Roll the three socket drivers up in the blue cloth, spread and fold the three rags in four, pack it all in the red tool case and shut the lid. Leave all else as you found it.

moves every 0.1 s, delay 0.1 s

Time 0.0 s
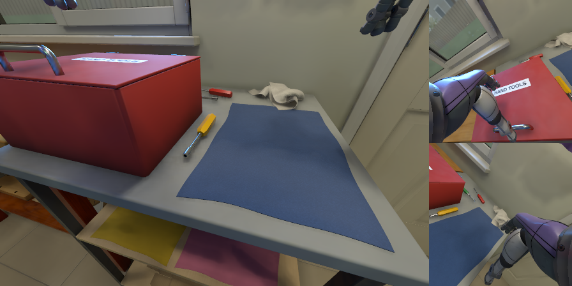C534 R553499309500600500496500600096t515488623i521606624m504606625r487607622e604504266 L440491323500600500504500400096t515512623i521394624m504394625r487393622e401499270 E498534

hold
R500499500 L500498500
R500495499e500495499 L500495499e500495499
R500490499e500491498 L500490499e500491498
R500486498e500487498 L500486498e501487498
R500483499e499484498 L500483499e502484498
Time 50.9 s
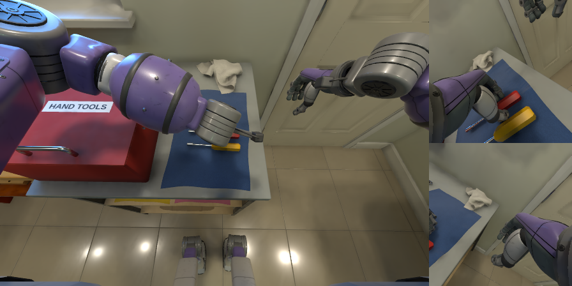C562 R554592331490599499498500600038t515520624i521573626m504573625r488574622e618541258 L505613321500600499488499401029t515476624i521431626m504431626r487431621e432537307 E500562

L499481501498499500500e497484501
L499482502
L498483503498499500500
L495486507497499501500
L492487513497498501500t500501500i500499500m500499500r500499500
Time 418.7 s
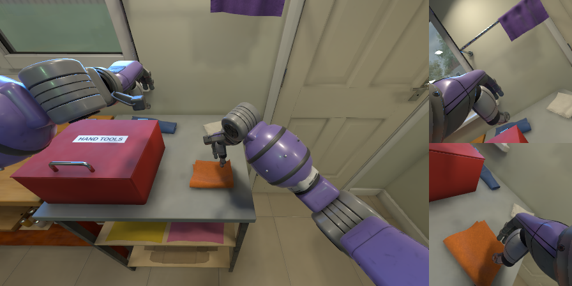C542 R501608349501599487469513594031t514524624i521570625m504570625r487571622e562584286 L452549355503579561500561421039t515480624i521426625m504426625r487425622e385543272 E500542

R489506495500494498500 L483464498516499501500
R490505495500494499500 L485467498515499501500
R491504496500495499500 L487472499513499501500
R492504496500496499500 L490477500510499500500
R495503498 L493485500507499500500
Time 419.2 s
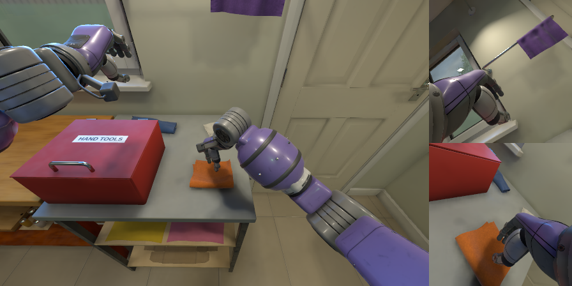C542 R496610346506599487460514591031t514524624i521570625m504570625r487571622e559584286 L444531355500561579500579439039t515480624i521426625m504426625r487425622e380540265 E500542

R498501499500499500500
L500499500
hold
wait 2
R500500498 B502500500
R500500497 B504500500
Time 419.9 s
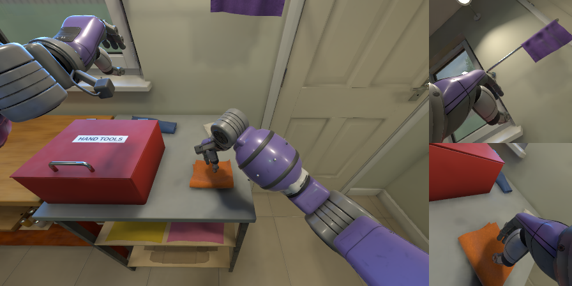C542 R495611346506599488459514590031t514524624i521570625m504570625r487571622e558584286 L442528355500557582500582443039t515480624i521426625m504426625r487425622e380540263 E500542

R500501495 B505500500
R500501494 B506500500
R500500491 B508500499
R499500490 B510500499
R499501490 B512500500
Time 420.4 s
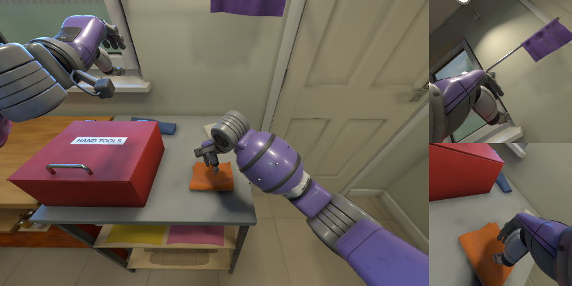C542 R495611343506599488459514590031t514524624i521570625m504570625r487571622e559585285 L442528355500557582500582443039t515480624i521426625m504426625r487425622e380540264 E500542

R499500489e506502497 B513500500
R500500487 B514500499
R500500485 B515500499
R500500485 B515500500
R499500485 B516500500
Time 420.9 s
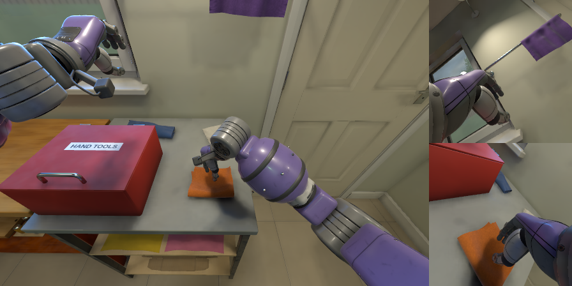C542 R495611336506599488459513590031t514524624i521570625m504570625r487571622e561587283 L442528355500557582500582443039t515480624i521426625m504426625r487425622e380540264 E500542

R499500483500499500500 B516500499
R499500483 B517500499
R500501483 B517500499
R500500484 B517500500
R499500483 B517500499
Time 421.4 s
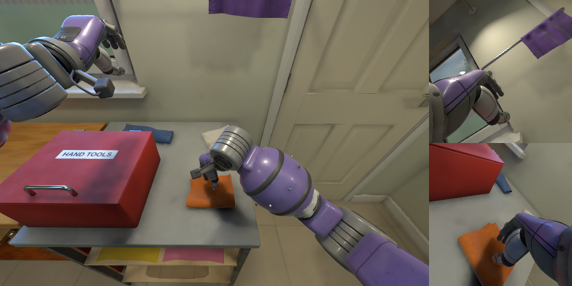C542 R494611328506599488458513590031t514524624i521570625m504570625r487571622e563590280 L442528355500557582500582443039t515480624i521426625m504426625r487425622e379540263 E500542

R499500484 B516500499
R500500484 B516500499
R500500485 B516499500
R499500486 B515499500
R500500488 B513500500
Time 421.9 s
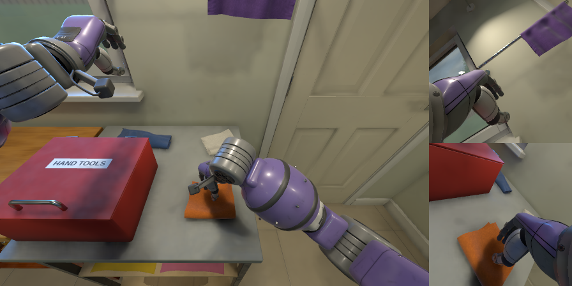C542 R494611319506599488458513590031t514524624i521570625m504570625r487571622e564592277 L442528355500557582500582443039t515480624i521426625m504426625r487425622e380540264 E500542

R500500488 B512500499
R499500489 B511500499
R499500491 B509500500
R500500492 B508500500
R500500493 B506500500
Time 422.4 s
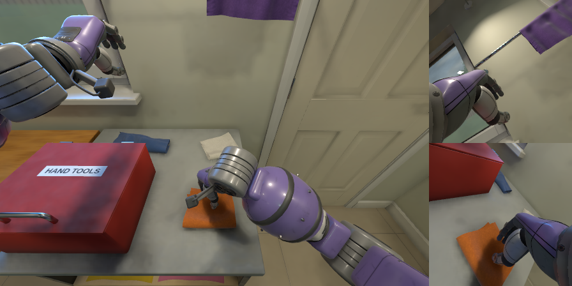C542 R494611313506599488458513590031t514524624i521570625m504570625r487571622e565593275 L442528355500558582500582442039t515480624i521426625m504426625r487425622e379540263 E500542

R500500495 B505500500
hold
R500500499
hold
hold
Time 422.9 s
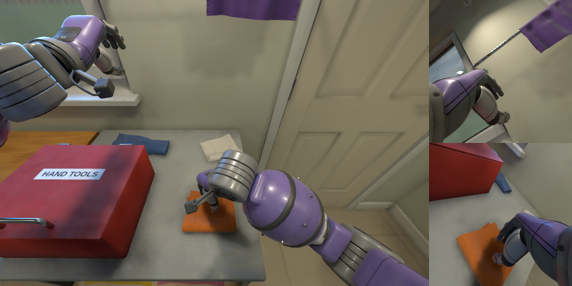C542 R494611311506599488458514590031t514524624i521570625m504570625r487571622e565594274 L442528355500558582500582442039t515480624i521426625m504426625r487425622e380540263 E500542

hold
hold
R500507500
R500515500
R500519499
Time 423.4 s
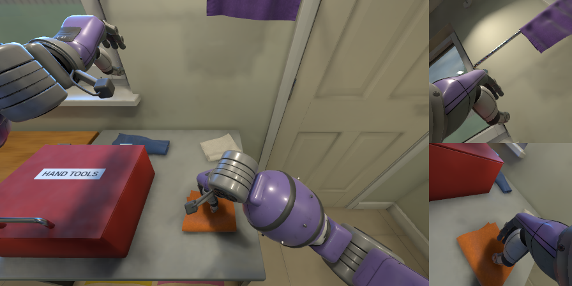C542 R494612311506599488458514590031t514524624i521570625m504570625r487571622e565594273 L442528355500557582500582443039t515480624i521426625m504426625r487425622e380540263 E500542

R499519499
R499517500
R499512501500499500500
R496506503
R493502507
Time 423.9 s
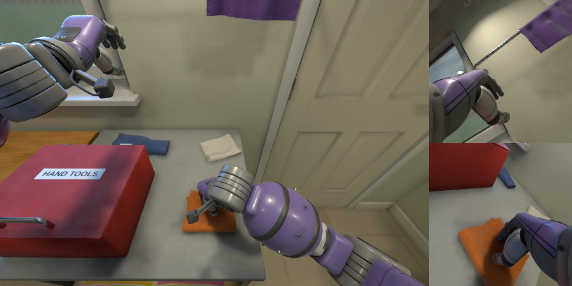C542 R494620311506599488458514590031t514524624i521570625m504570625r487571622e567597270 L442528355500558582500582442039t515480624i521426625m504426625r487425622e380540263 E500542

R488500512
R484500517
R482500519
R482500520i500501500
R483500520i500501501m500501501
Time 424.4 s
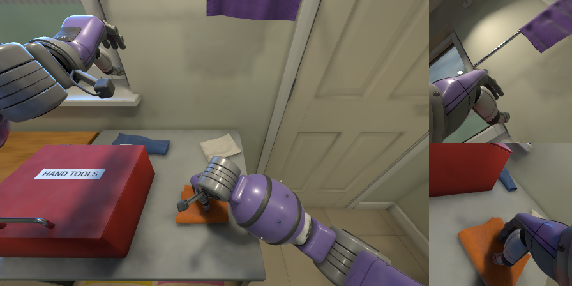C542 R487621318506599487457514589031t514524624i521569625m504570625r487571622e560595274 L442528355500558582500582442039t515480624i521426625m504426625r487425622e380540263 E500542

R482500521i500502501
R482500521
R481500523
R483501522m500501500
R484501522
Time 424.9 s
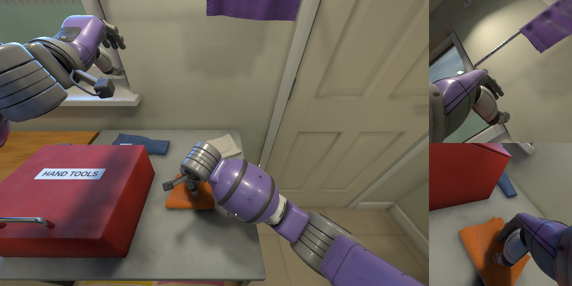C542 R478621329506599487457514589031t514524624i521570626m504570626r487571622e549592280 L442528355500557582500582443039t515480624i521426625m504426625r487425622e380540264 E500542

R486501523
R487501523
R488500523m501502500
R489500522e486486511
R491501519i500502500e490486511
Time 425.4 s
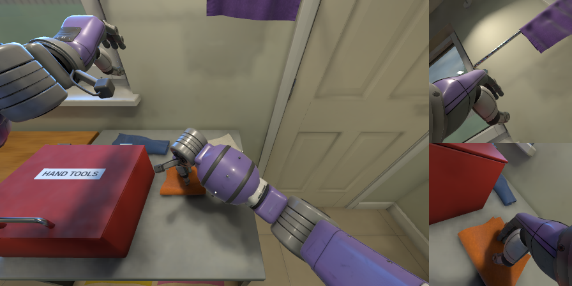C542 R470621341506599487457514589031t514524624i521570626m504570625r487571622e540586286 L442528355500557582500582443039t515480624i521426625m504426625r487425622e380540264 E500542

R493501514e493488509
R496500508m499500500
Ri500503500
Rm499500501
hold
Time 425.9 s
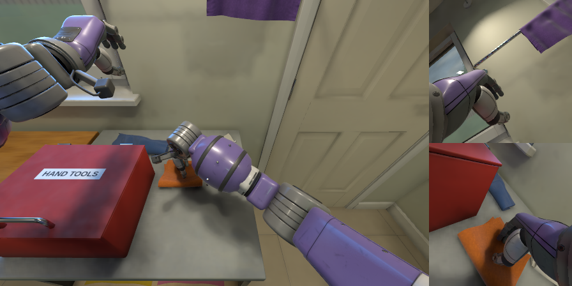C542 R467621347506599488457514589032t514524624i521571625m504571625r487571622e536581289 L442528355500557582500582443039t515480624i521426625m504426625r487425622e380540264 E500542

R500501501
R500501508e499492506
R499501516i499500500e498484511
R499501522e495480513
R499500524i500499500e493479513
R499501523e492479511
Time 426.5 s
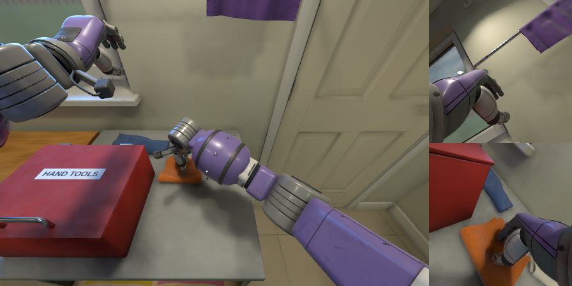C542 R467621353506599488457514589031t514524624i520571625m504570625r487571622e535576293 L442528355500557582500582443039t515480624i521426625m504426625r487425622e379540264 E500542

R499501520e491481509
R499500516e491484506
R500499511m501502500e494489504
R500494505i501501501e500489506
R500488502e504487507
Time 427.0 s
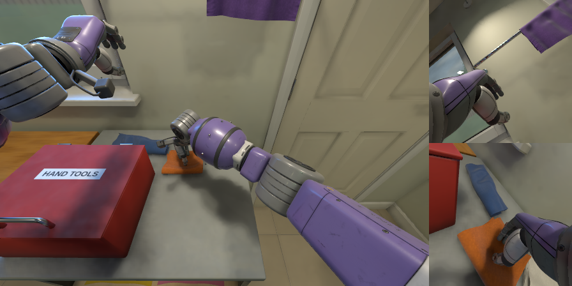C542 R466621362506599487457514589031t514524624i521570625m504570625r487571622e531567297 L442528355500557582500582443039t515480624i521426625m504426625r487425622e380540264 E500542

R500480500e506485508
R500476500t501499500m499500500r500501500e508483508
R503475499501502501500i499500499e514483509
R507476498503503502500t500498500i499501499m500501500r500502500e520485508
R512476495505505502500m500501500e528491505
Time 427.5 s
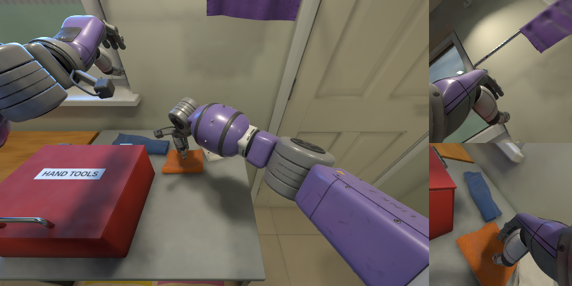C542 R467611362506599488458513590033t515523624i521571626m504571625r487571622e535559301 L442528355500558582500582442039t515480624i521426625m504426625r487425622e380540263 E500542

R516476493507506503500t500497500i500502500m500502500r500502500e532496503
R519477493509507504500t500498500
R519478493509508504500t500498500i500502500m500502500r500502500
R517483493508507503500
R513487495507506502500t500499500
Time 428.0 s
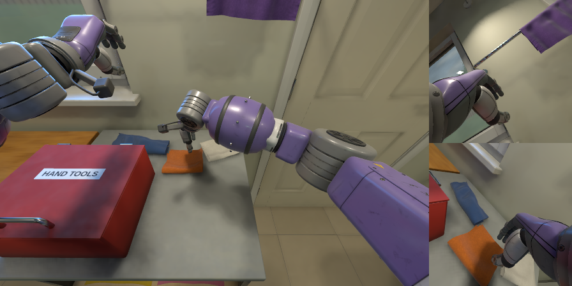C542 R475599360499600502468498595038t515520624i521573625m504573625r487574622e551557302 L442528355500557582500582443039t515480624i521426625m504426625r487425622e379540263 E500542

R507494497
R503498499
R500500500
R500500500500500500500
hold
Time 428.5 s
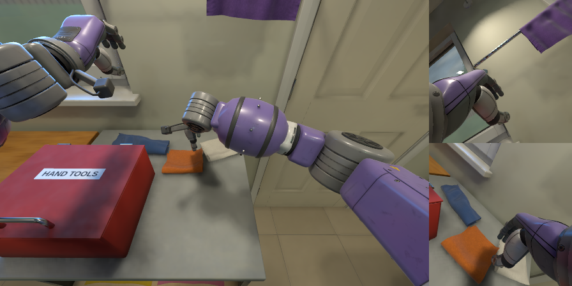C542 R478595358498600508473491596039t515520624i521574625m504574625r487575622e556557302 L442528355500558582500582442039t515480624i521426625m504426625r487425622e380540263 E500542

R500500500
E499498
E496482
E490452
E484420
E480401
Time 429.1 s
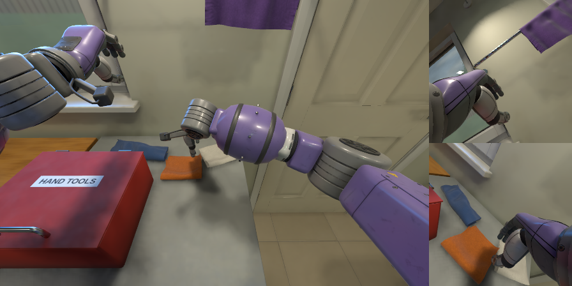C539 R476596358497600508472491596039t515520624i521574625m504574625r487575622e555558302 L441529354499557582501582443039t515480624i521426625m504426625r487425622e379541261 E499538

E481403
E485425
hold
hold
hold
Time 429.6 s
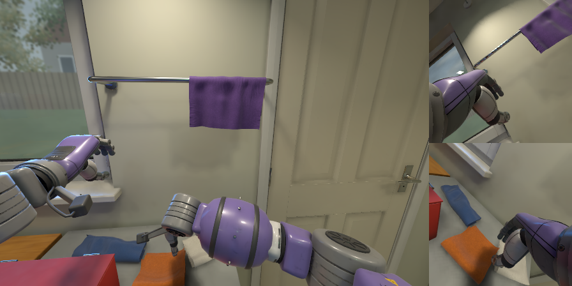C513 R466605354497600508464491593039t515520624i521574625m504574625r487575622e549567305 L431537348492557581506582443039t515480624i521426625m504426625r487425622e377550250 E494513

hold
hold
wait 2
R508494499503501501500 L504496501501500500500
R516488497506502502500 L507493503503500500500
R523484497509503503500 L511490504504500501500
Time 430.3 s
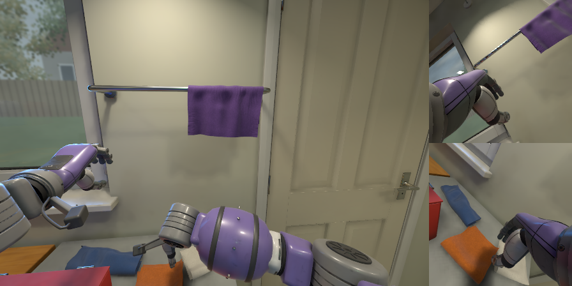C512 R466604354496599510464490593039t515520624i521574625m504574625r487575622e550567305 L431537348492557582506582443039t515480624i521426625m504426625r487425622e377550250 E494512

R526482496510503504500 L512489505505500501500
R529479496512503504500e535497494 L513487505506500500500
R530478496513503504500e535496493 L514488505506500500500
R531477497514503505500 L516487506507499501500
R530478497513503505500 L516488506507499501500
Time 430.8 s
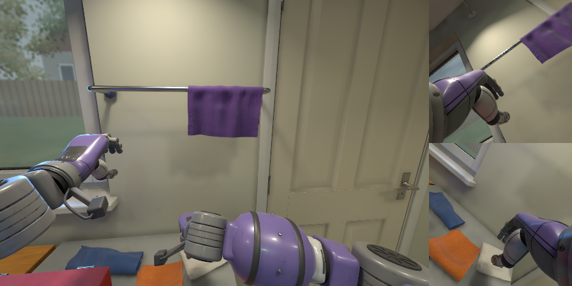C512 R480594353491595530470469590039t515520624i521574625m504574625r487575622e566567303 L437531350491549587505587451039t515480624i521426625m504426625r487425622e381551258 E494512

R530476497514503504500 L517488506507500501500
R528476498515503504500 L516489506507500501500
R526477499515503504500 L516490506507500501500
R525479500514503504500e524497488 L516492506507500501500e511502515
R522480500513502503500 L516493505507500501500
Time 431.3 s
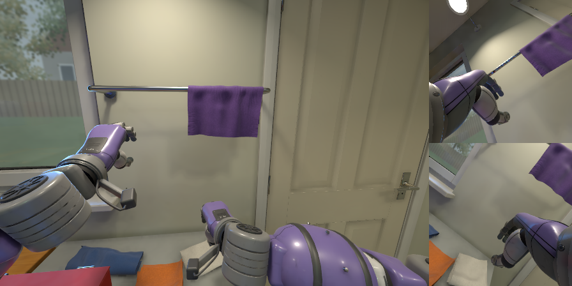C512 R495581352486583554479444580039t515520624i521574625m504574625r487575622e582567296 L445524354490538592504593462039t515480624i521426625m504426625r487425622e387554267 E494512

R521479501514502503500 L516493505508500500500
R520480502514502503500 L516493505508500500500
R519481503514502504500 L517494506508500501500
R518481504514502504500 L518494506508500501500
R517481505515502503500 L518495506508500501500
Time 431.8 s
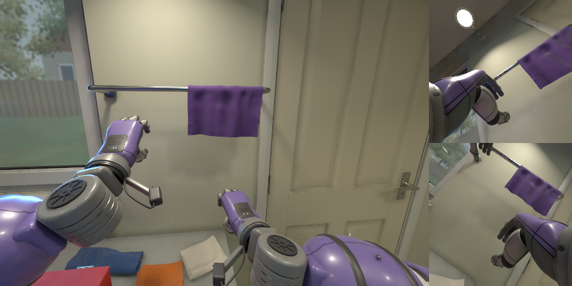C512 R506570354484566573485425565039t515520624i521574625m504574625r487575622e592567290 L454520356489525596503597475039t515480624i521426625m504426625r487425622e393556274 E494512

R518481506515503503500 L518495505508500501500e514503512
R517482505515502503500 L518495505508500501500e514502512
R516482506515502503500 L517494505509500501500
R516482507515502503500e509500492 L518497506509500501500
R515481507515502503500 L517496506509500501500
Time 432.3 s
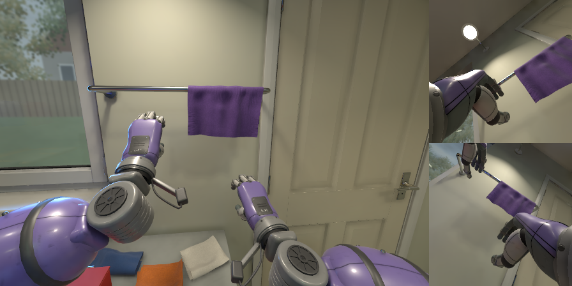C512 R514559357484544588492410543039t515520624i521574625m504574625r487575622e598568284 L463517359489511599501599489039t515480624i521426625m504426625r487425622e401559281 E494512

R514481507516502503500 L516497506509500501500
R513483507515501503500 L515498506508500501500
R513482507515501503500 L514499506509500501500
R512482507515501502500 L512499505509500501500
R512482508516502502500 L511501506510500501500
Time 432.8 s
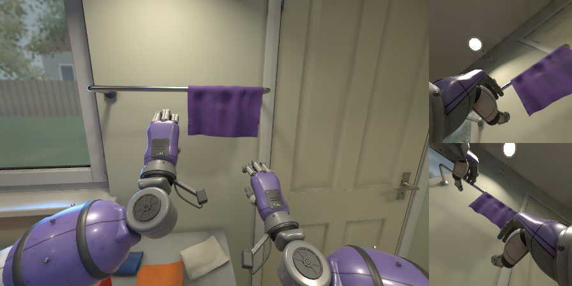C512 R522549361484518597497402517039t515520624i521574625m504574625r487575622e600569281 L471515362489495599500600505039t515480624i521426625m504426625r487425622e409562286 E494512

R511481510516502502500e497501503 L510502506510500501500e511502506
R510481511517501503500e494500506 L510504507511501502500
R509479512518501503500 L509505507512500502500
R509479513518501503500 L509507507512500501500
R509479515518502503500 L509508507512500501500
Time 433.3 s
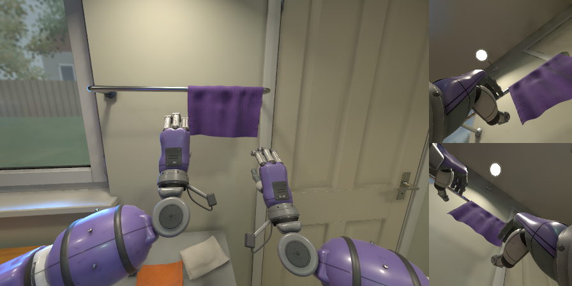C512 R528537366487487598502401487039t515520624i521574625m504574625r487575622e598570283 L477516365489475596497597525039t515480624i521426625m504426625r487425622e415564289 E494512

R509480515518502502500 L507509507512500502500
R507482515517501502500 L507510507511500502500
R506484513515501502500 L505508507510500501500
R504486511512501501500 L504507505509500501500
R503489508509500501500 L503505504507500501500
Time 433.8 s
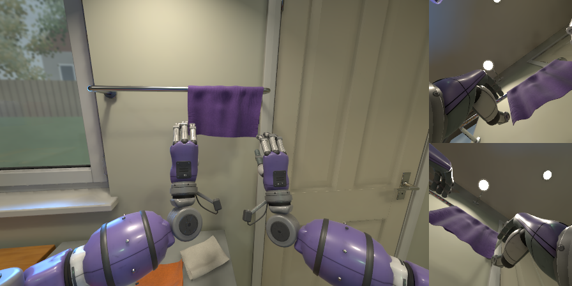C512 R532526373490458590505409458039t515520624i521574625m504574625r487575622e590571289 L481519369490456589495590544039t515480624i521426625m504426625r487425622e424567292 E494512

R502494505505500501500 L502503502
L501501501501500500500
L500500500
hold
R500500501 L499500501
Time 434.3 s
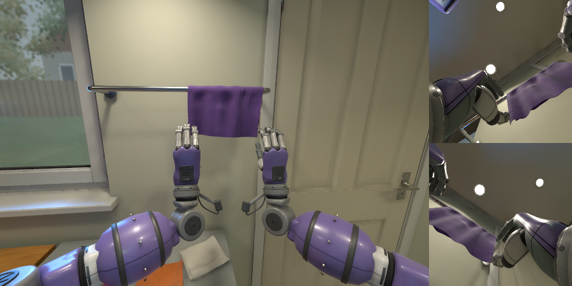C512 R533523375491450586506413450039t515520624i521574625m504574625r487575622e587570292 L482521369491450586494587550039t515480624i521426625m504426625r487425622e427567293 E494512

R498500507 L499500508
R496499515 L498499515
R495499520 L498499520
R495499521 L498499521
R495499517 L499498517
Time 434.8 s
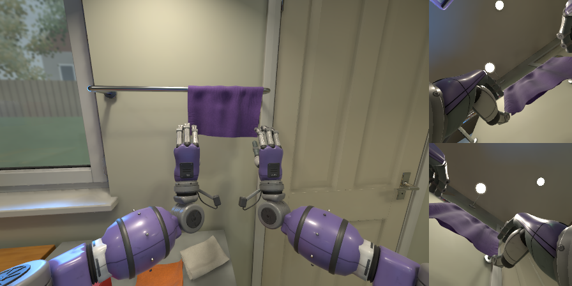C512 R531523381491450586506413450039t515520624i521574625m504574625r487575622e583569295 L481520376490450586494587550039t515480624i521426625m504426625r487425622e430566294 E494512

R497498512 L499497512
R499495506 L500495506
R500493501 L500493501
R500490499e503493501 L500490499
R500488499 L500488499
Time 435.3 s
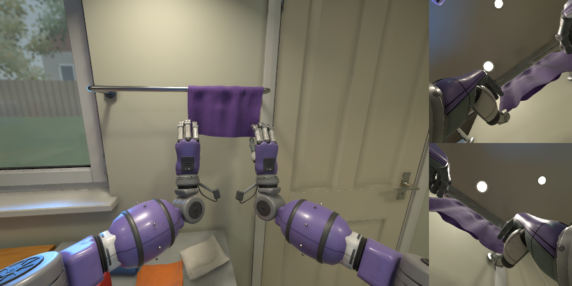C512 R530521386491450586506413450039t515520624i521574625m504574625r487575622e578568298 L481518380491450586494587550039t515480624i521426625m504426625r487425622e434564295 E494512

R500488499 L500488499
R500490498 L500490498
R501492494 L500493494
R501495489 L501495490e491497499
R502496484 L502496484
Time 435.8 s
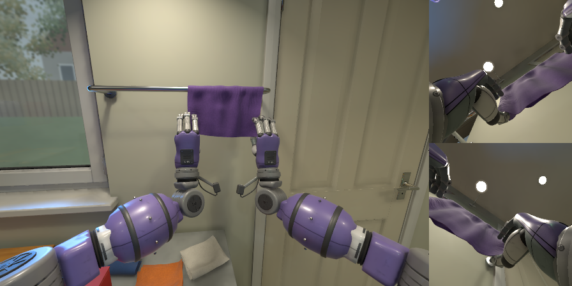C512 R530515384491450586506413450039t515520624i521574625m504574625r487575622e580565298 L481513378490450586494587549039t515480624i521426625m504426625r487425622e432562295 E494512

R503497480 L503497480
R503497480 L502498480
R502499483 L502499483
R501499491 L501499490
R500500497
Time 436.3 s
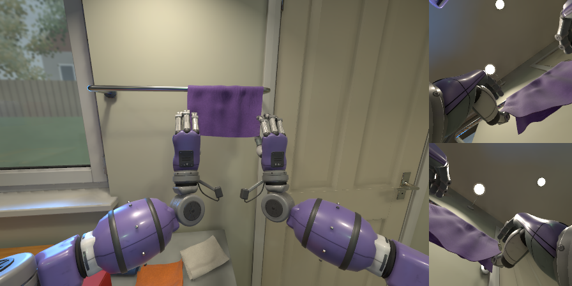C512 R531514375491450586506413451039t515520624i521574625m504574625r487575622e587566293 L482511369491450586494587549039t515480624i521426625m504426625r487425622e426562294 E494512

hold
hold
hold
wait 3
R499501504 L501501502r500503500
R499502508 L501502504t500495500i500502500m500501500r500506500
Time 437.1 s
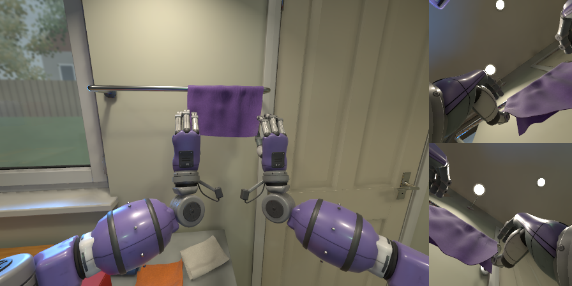C512 R531514374491450586506413450039t515520624i521574625m504574625r487575622e587566293 L482511369490450586494587550039t515480624i521426625m504426625r487425622e426563293 E494512

R498503510 L501503504t500498500m500502500r500502500
R498502510 L500503503t500496500i500505500m500505500r500505500
R498502510 L500503502t500496500i500505500m500505500
R499502510 L500503502i500505500m500505500r500506500
R498502510 L500503501t500497500i500505500m500505500
